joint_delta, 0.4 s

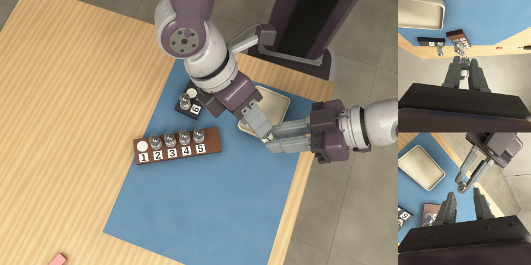R joints 12 33 11 105 59 45 -23, 485 -142 171, 18 58 -80, 55 61 57, 36. L joints -15 29 54 68 96 48 -162, 491 -94 118, 19 -81 -55, 97 6 25, 21. Torso joints 766. Camera 690 -184 756, -27 -7 -96, -24 97 -1

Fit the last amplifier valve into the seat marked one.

R494511511497522493479501 L500500500500500500501494
